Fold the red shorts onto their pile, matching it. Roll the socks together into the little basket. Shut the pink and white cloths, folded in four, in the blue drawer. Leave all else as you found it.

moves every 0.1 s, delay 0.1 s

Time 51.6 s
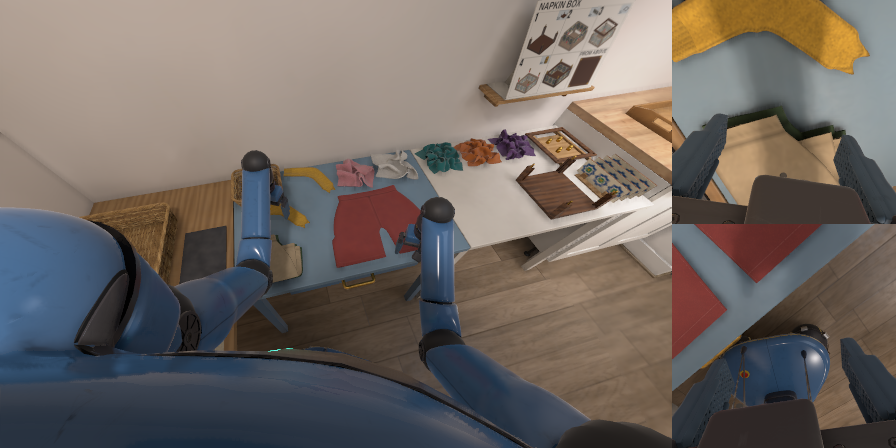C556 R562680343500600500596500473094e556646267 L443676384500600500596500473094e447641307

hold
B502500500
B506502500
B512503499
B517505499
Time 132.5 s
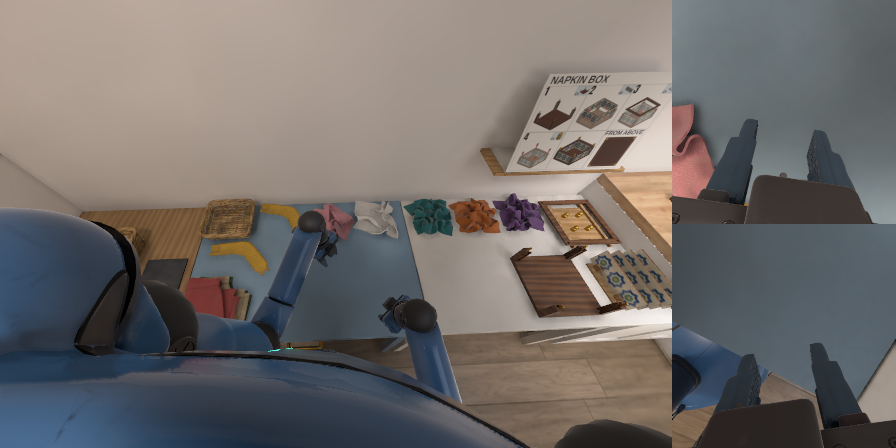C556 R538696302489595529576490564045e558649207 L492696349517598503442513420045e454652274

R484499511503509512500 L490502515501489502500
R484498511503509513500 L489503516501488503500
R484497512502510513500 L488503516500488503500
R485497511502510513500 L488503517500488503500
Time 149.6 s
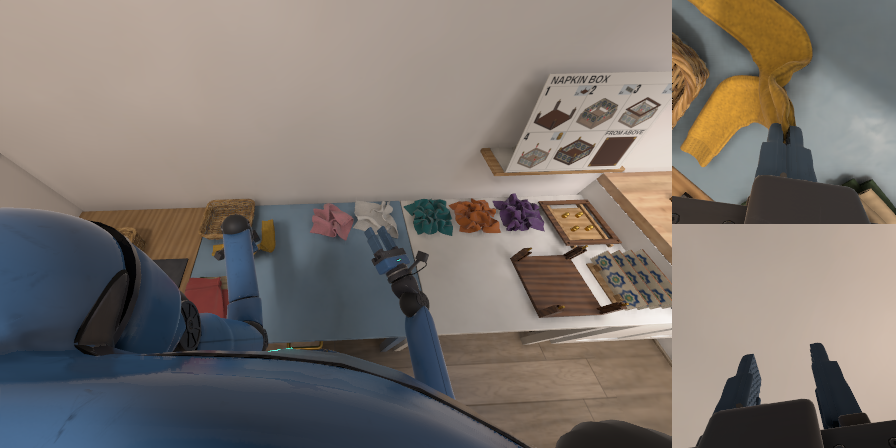C556 R527653351462488592422450462045e554651218 L419704361488598518554522419004e447652273

R497498498496498513500 L501480504508511501500
R497497498496498512500 L501477504508512501500
R497497498496499512500 L501475505509514501500
R497498498496499513500 L502474505510515501500
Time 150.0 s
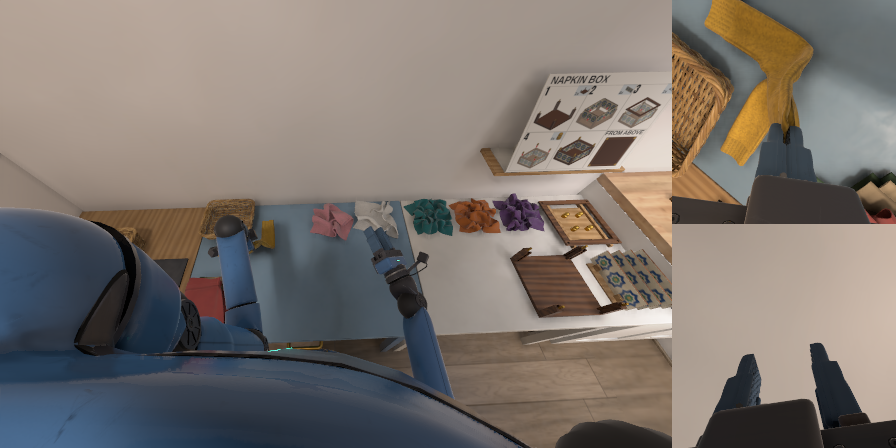C556 R526652351463487592435434464045e554651218 L419696363491595531540532414004e447652269

R497498498496498513500 L502473505510515501500
R496498498496498512500 L503473505509515502500
R496498498496499512500 L503474504509516502500
R497498498496499513500 L503476503508516501500
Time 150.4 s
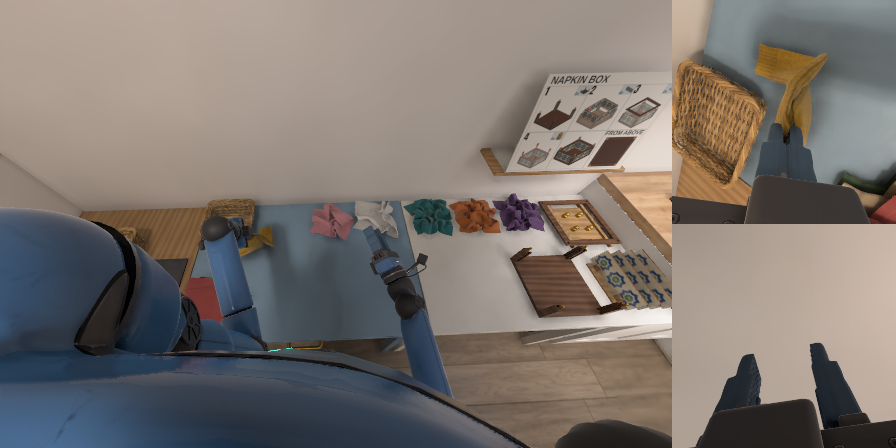C556 R525651350463485592450420467045e555651217 L420684365498589546519545413003e448653266

R498499498495498513500 L503478502506515501500
R497499498495498512500 L504480502505514502500
R497499498496498512500 L506483501504513502500
R497499498496498512500 L511484500503513502500
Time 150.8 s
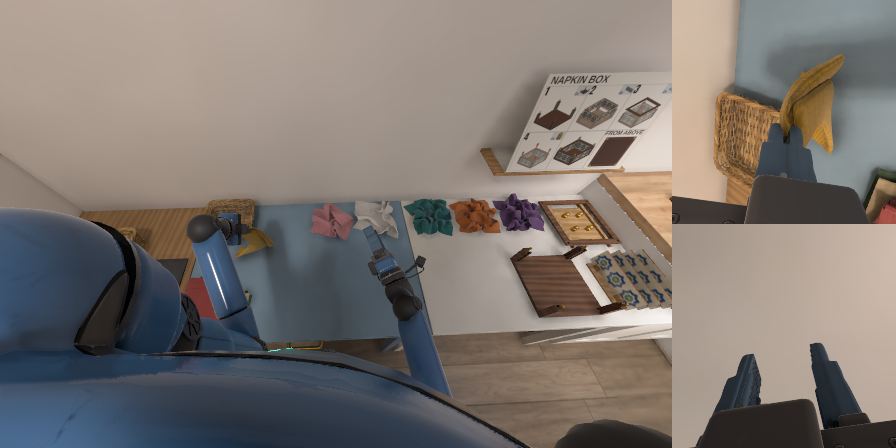C556 R523651349464484592467410472045e556651216 L421674366507584554498554416003e448653266

R497500498495498512500 L516483499502514502500
R497499498495498513500 L520483499502514502500
R497499498495498513500 L524484500503514501500
R497500498495499512500 L527485499503514501500
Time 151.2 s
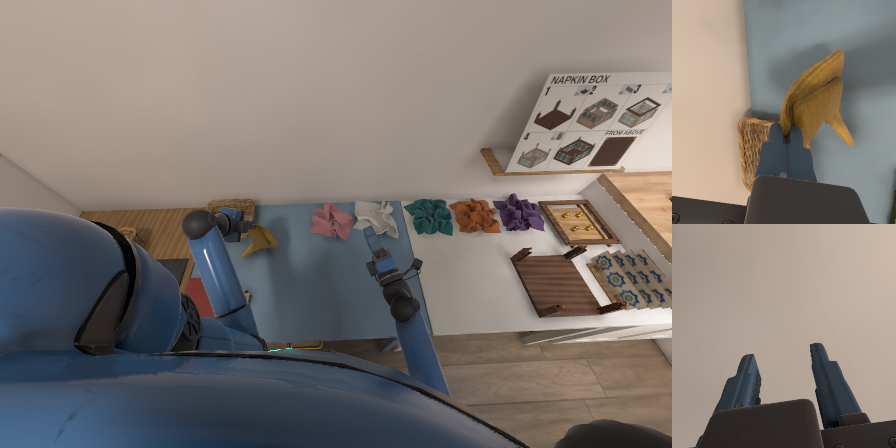C556 R522650348465484592486404478045e556651216 L428667365516582555480557420003e447653267

R497500498495499512500 L529485499502514502500
R497500498495498512500 L531487498502513502500
R497500498496498512500 L532489498502513502500
R497500497496498512500 L532491498502513502500
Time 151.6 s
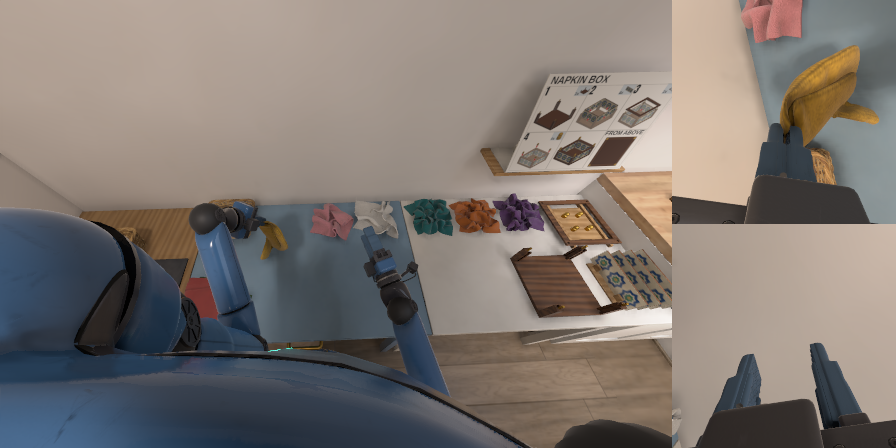C556 R521650347465484593505401485045e557651215 L441661365525581553462559429003e448652267

R497501497495498512500 L531493498501513502500
R497501498494498512500 L531495498501512502500
R496501498495498512500 L530497498501511502500
R496501498495498512500 L530499498500512501500
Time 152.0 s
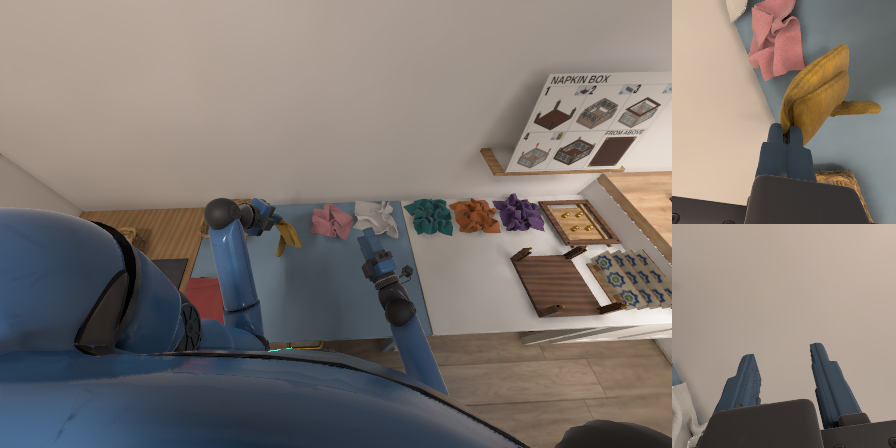C556 R519651346466485593524403493045e557651215 L454657364532581550447559438003e448652268

R497501498495498512500 L532500498499512501500
R497501498495498512500 L535501497499512501500
R496501497494498512500 L537501497499512500500
R496501497494498513500 L537500497498512500500
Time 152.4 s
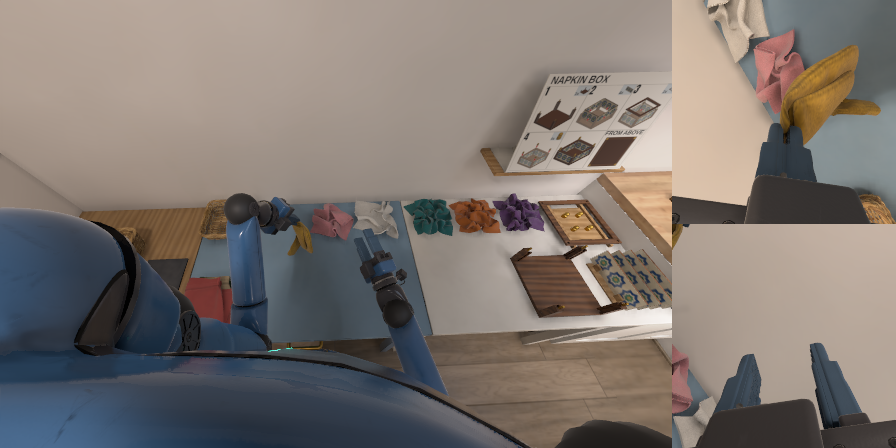C556 R518651346466485593542409501045e558651214 L469657363538582543436557448003e449652270

R497502497495498513500 L538500496498512500500
R496502498495498512500 L537500496498511499500
R496502498494497511500 L536500497498511499500
R496501497494497512500 L534501497497511500500
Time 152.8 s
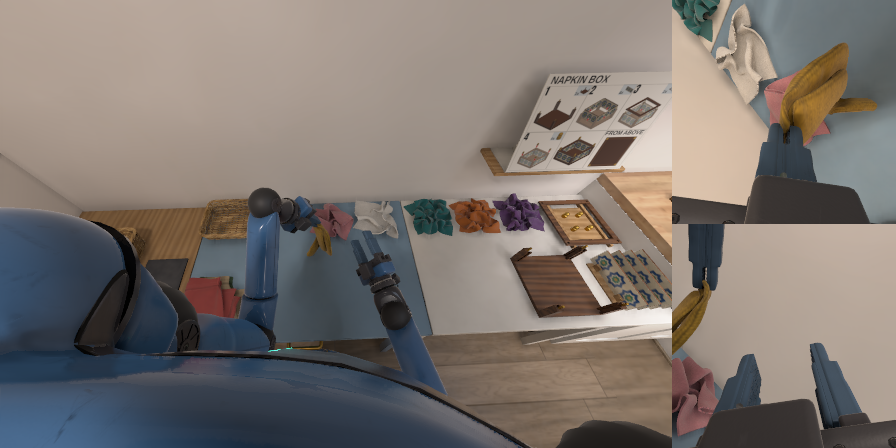C556 R516652345466486593558419510045e559651214 L486658361545583533428556459003e451652275

R496502497494498512500 L532500497497510500500
R495502497494498512500 L529500497498508499500
R495502497494498512500 L526500497499507499500
R495502497494498512500 L521500497499506499500
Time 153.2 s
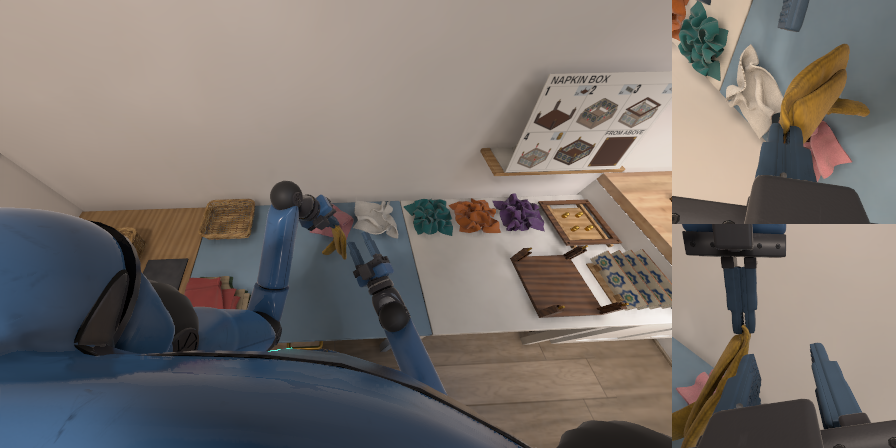C556 R514653343465489593573435520045e559650213 L501658360550584522422554468003e455650281

R496502497495498510500 L515500498499505500500
R497501498497499506500 L508500499499503500500
hold
hold
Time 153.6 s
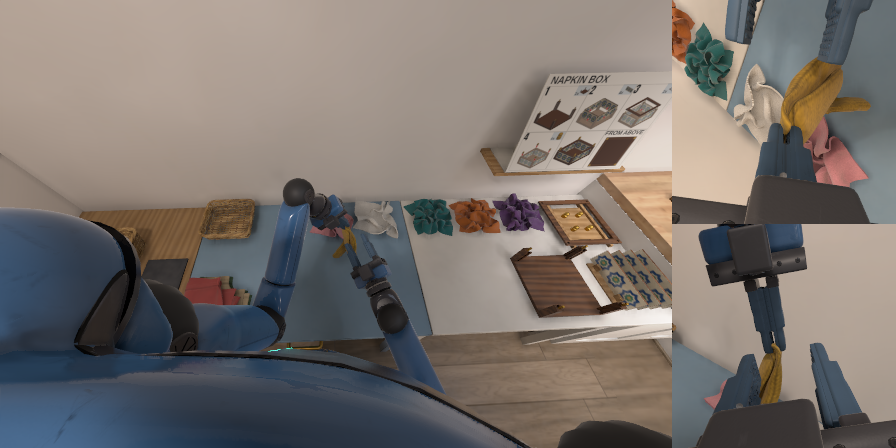C556 R513654342464490593580446525045e560650213 L507658359551584518421554472003e456650283

R500500500
hold
hold
hold
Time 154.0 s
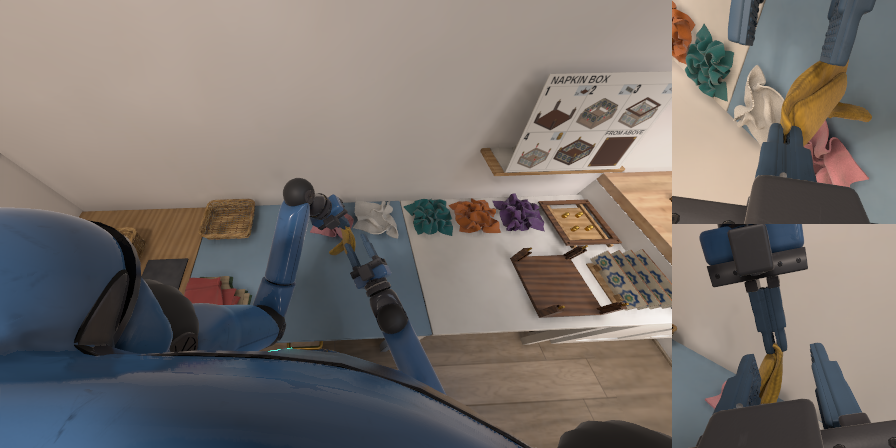C556 R513654342464490593580446525045e560650213 L507658359551584518421554472003e456650283

hold
R500503502499500500504
R500507503498501499509
R501511504496501499500
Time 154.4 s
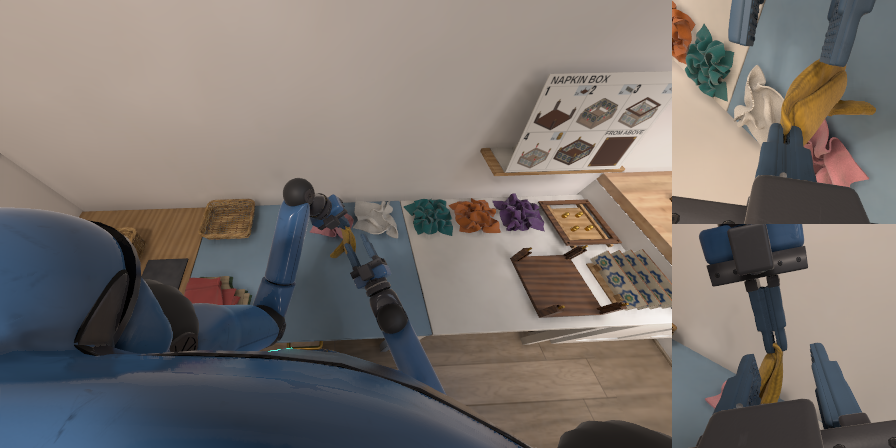C556 R513654343464491593580446526045e560650213 L507658359551584518421554472003e456650283

R501513505496501499504
R502513506496502498500
R502512507496502498504
R500509507497501499500
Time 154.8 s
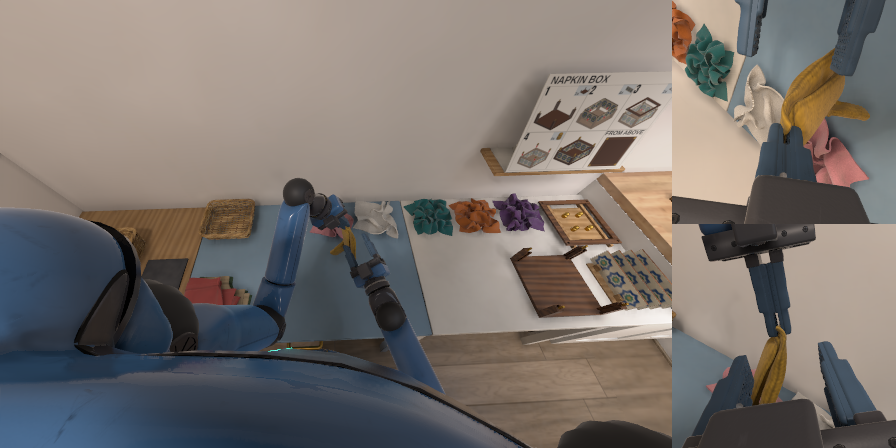C556 R513660345466498594579445527062e559651216 L507658359551584518421554472003e456650283

R499506507498501500500
R499503509
R498500512
R495499515
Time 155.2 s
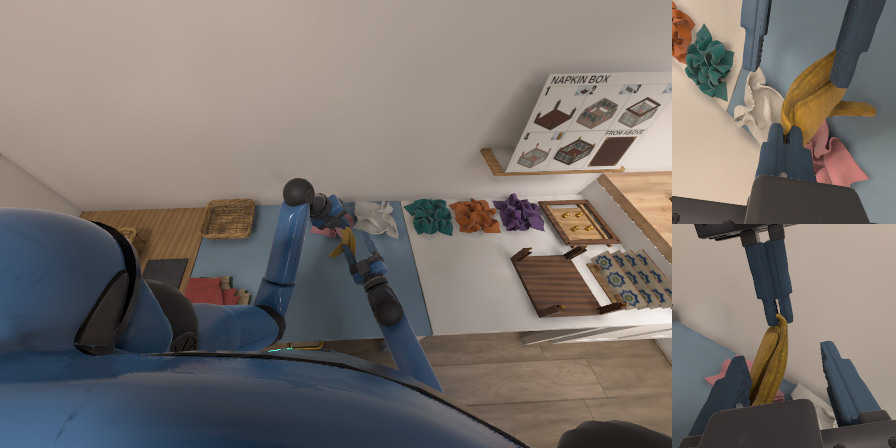C556 R513663349467500594579446528062e558651218 L507658359551584518421554472003e456650283

R493500517
R493499518
R493499518
R492500518
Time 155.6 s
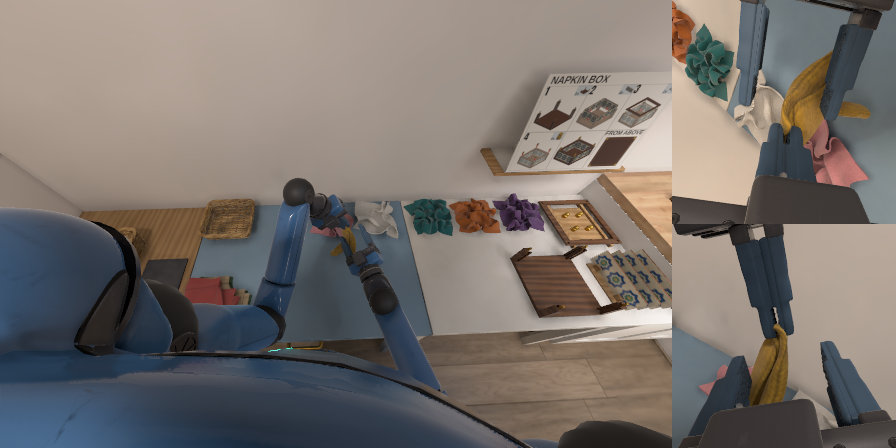C556 R511662356467500594579446527062e556652225 L507658359551584518421554472003e456650283

R493499517
R494499513
R496500509
R498499505
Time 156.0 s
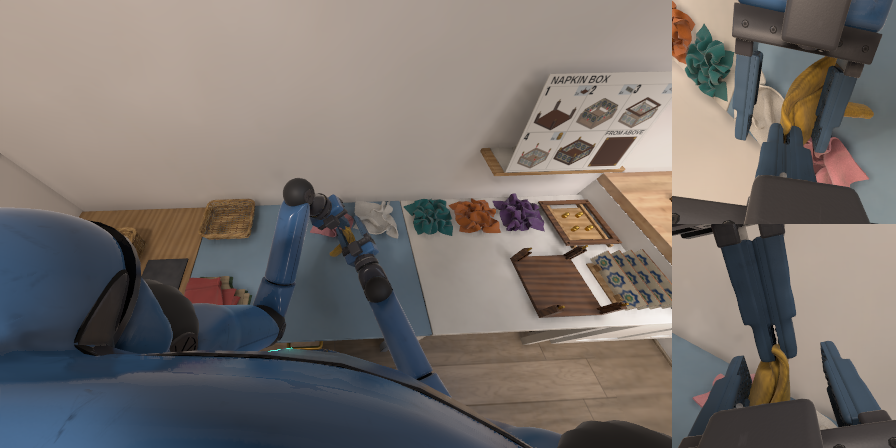C556 R508662363467500594579446528062e553653233 L507658359551584518421554472003e456650283

R499500501 L500499500
hold
hold
hold
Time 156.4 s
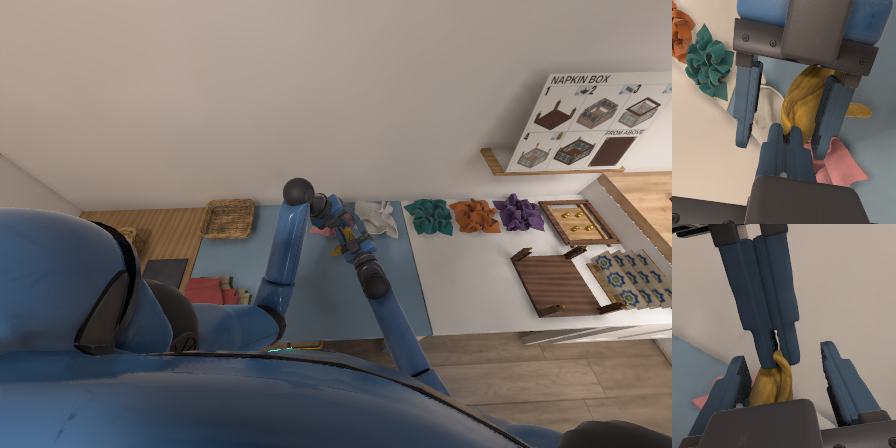C556 R507662365467500594579446528062e553653234 L507658359551584518421554472003e456650283

L500500500
hold
hold
hold
